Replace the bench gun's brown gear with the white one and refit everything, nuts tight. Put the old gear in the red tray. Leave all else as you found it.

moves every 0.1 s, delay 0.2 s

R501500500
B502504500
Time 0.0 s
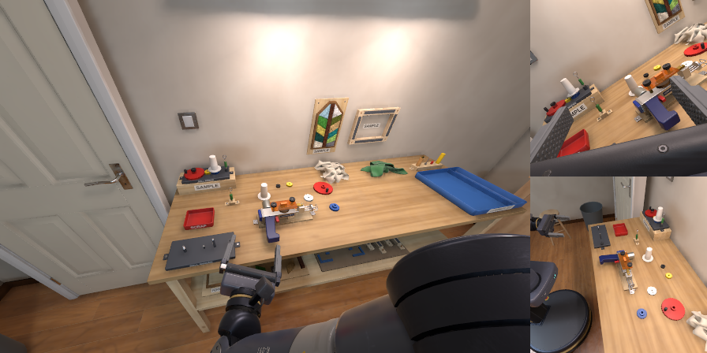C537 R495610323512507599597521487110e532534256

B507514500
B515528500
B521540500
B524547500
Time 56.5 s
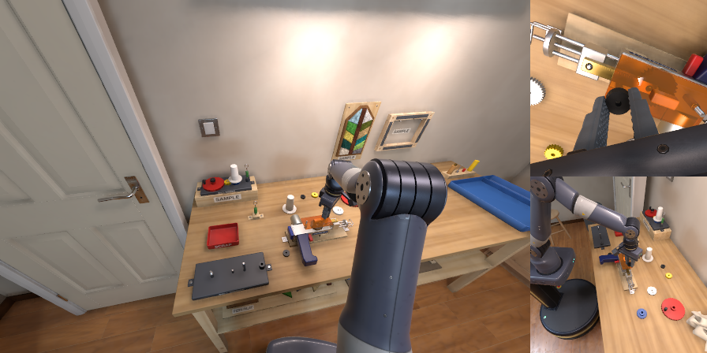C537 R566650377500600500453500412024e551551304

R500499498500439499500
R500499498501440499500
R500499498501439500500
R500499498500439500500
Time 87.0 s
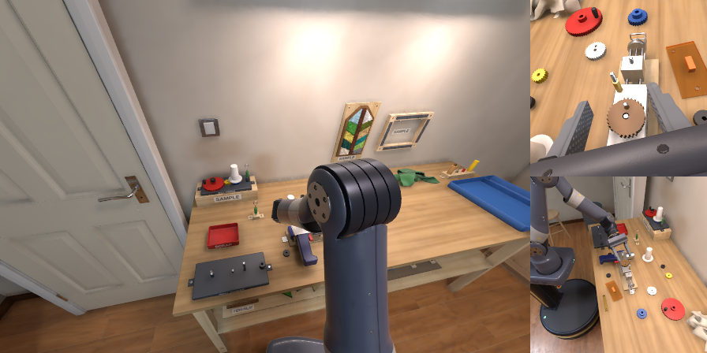C537 R557648372571559539548500412062e529547298

hold
R501503499500500500496
R501508499
R502515500501500500500
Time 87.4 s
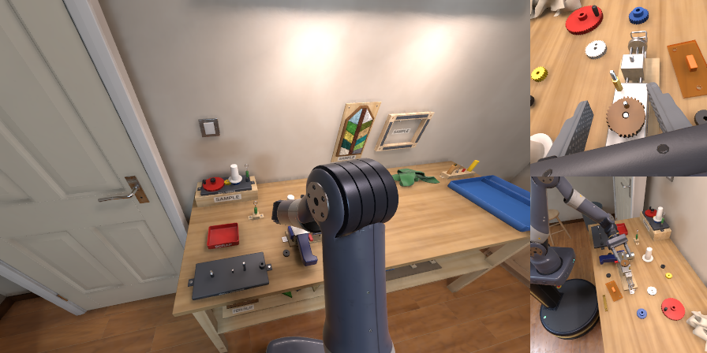C537 R557648372571559539548500412060e529548298

R502518500
R501516499
R501511499
hold
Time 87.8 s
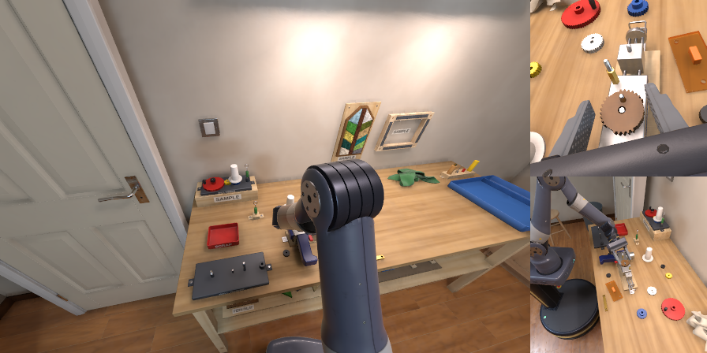C537 R558655372571558539548500412058e528551303

hold
R500499499500500500460
R500500499500500500460
R501500500500500500460
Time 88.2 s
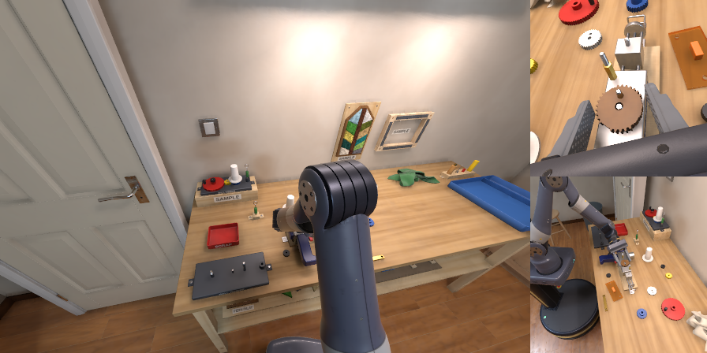C537 R558657372571558539548500412056e528552304

R501500500500500501460
R501500499500500501490
R501500499500500500490
R501500499500500500490
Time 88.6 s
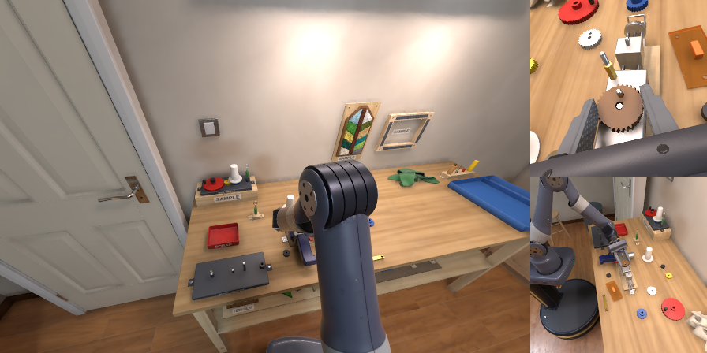C537 R558657372571559539548500412048e528552304

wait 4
R501494499
R500488499
R500482500
R499479500499498500500
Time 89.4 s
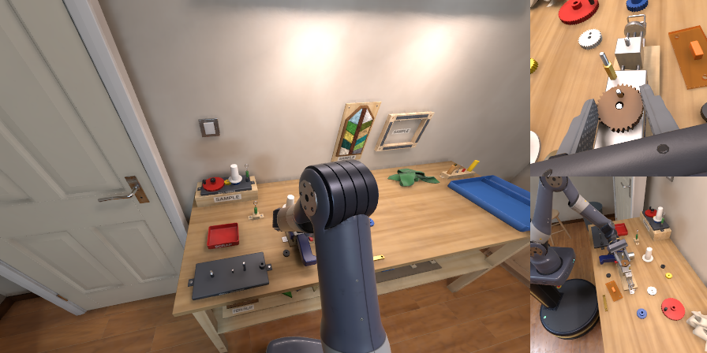C537 R558656372571559539548500412048e528551303

R492473500498493502500
R481469499496489504500
R463475498495487504500
R447485498496486504500
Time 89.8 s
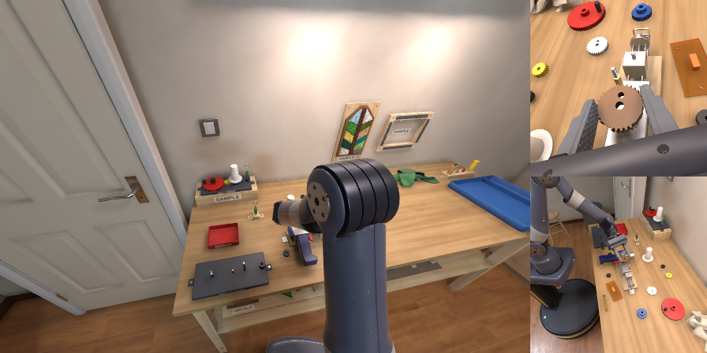C537 R555645372567561543554499416048e530544292

R439493498497485503500
R438498498497485503500
R437501498497485503500
R438501498498486503500
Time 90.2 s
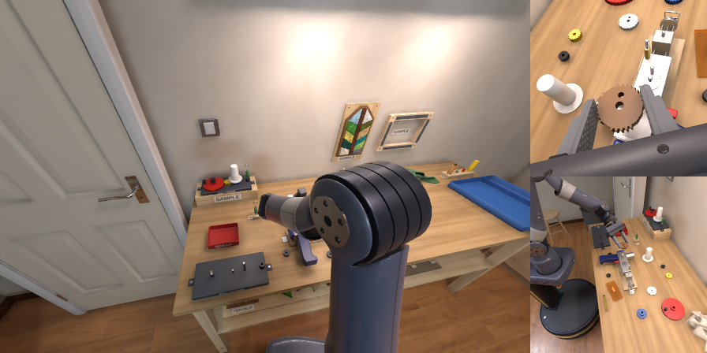C537 R532639372553567552571497430048e525542285

R438500497499486503500
R438500497499485502500
R437500497500485502500
R438500498501485501500
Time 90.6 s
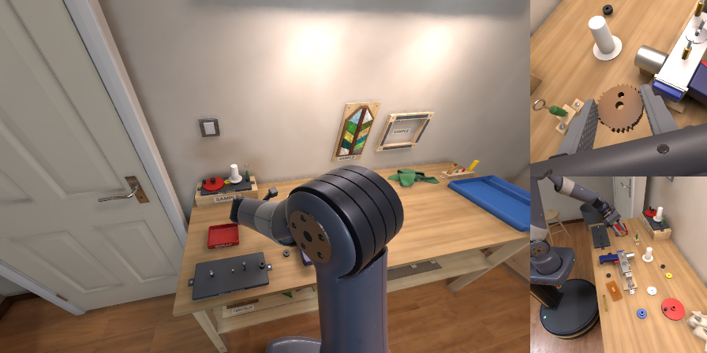C537 R504639371539570560585498447048e518544284

R438500498501484501500
R439503498502484501500
R445515498503483501500
R453529499505482500500
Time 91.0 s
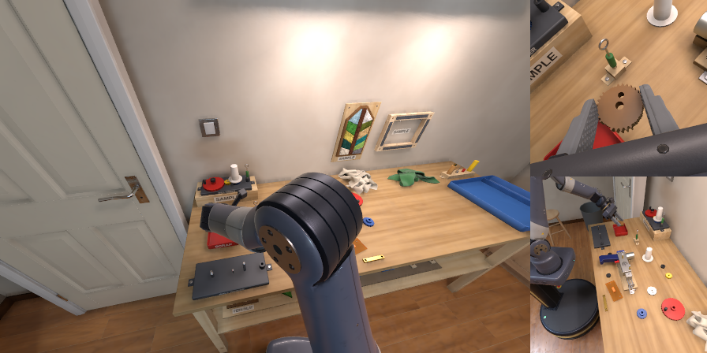C537 R476640370523570568595500468048e508547284

R469538500505484500500
R485539499504487500500
R495530499502492500500
R500519500501496500500
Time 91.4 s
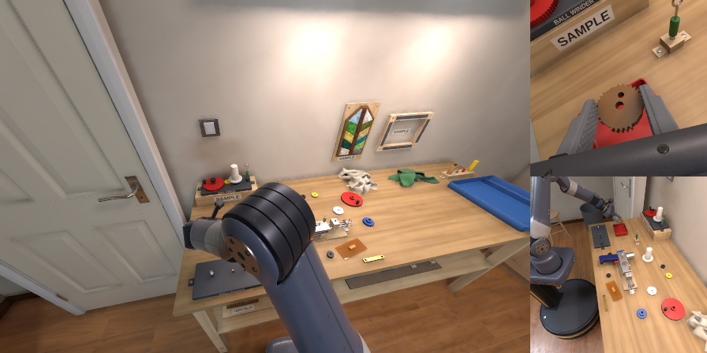C537 R458653370506565575600500492048e499554289

R501508500
hold
hold
hold
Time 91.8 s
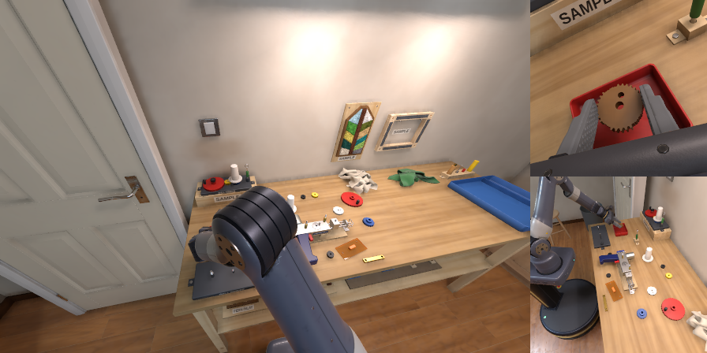C537 R457660370501564577600500498048e497557291

hold
hold
R502499500
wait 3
R501502500
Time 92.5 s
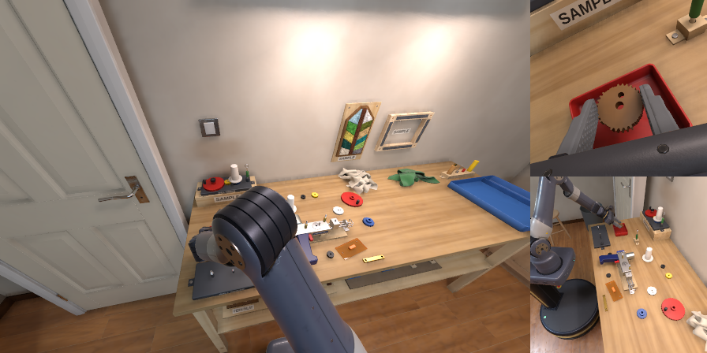C537 R457660370502564577600500498048e497556291

R500506501
R500513503
R500518505
R500518504
R500516502
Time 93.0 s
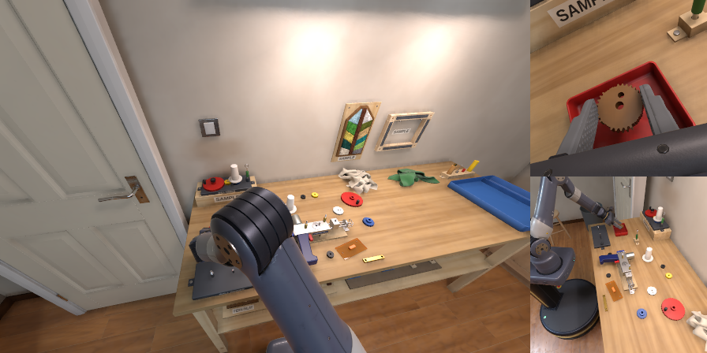C537 R457664371502564577600500498048e494560293

R500512501
R501508500
hold
hold
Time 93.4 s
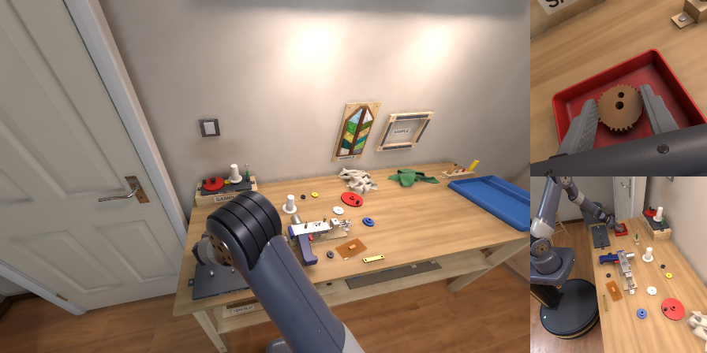C537 R457671373502564577600500498048e491564296

hold
R500500499500500500510
hold
R501499500
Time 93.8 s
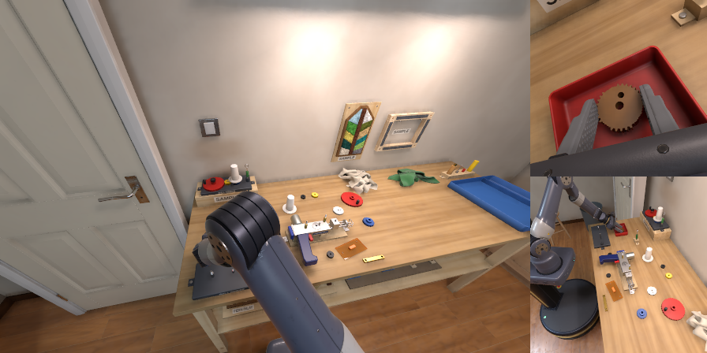C537 R457671372502564577600500498048e491564296

hold
R501498500
R501493499
R501485499
